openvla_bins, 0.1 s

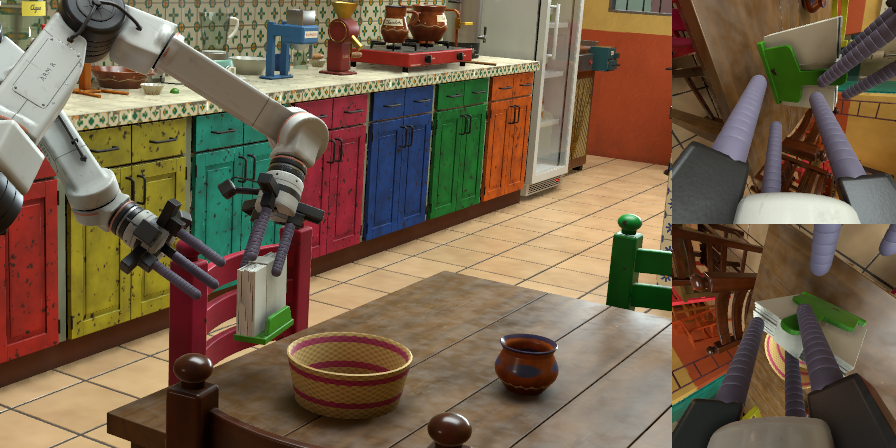R -125 63 1797, -25 87 -42, -71 13 70, 47. L -210 91 1845, 81 56 -17, 48 -80 -35, 59. Camera 1448, 5 -97 -23

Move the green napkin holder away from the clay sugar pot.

125 141 131 128 128 128 99 128 128 128 128 128 128 131
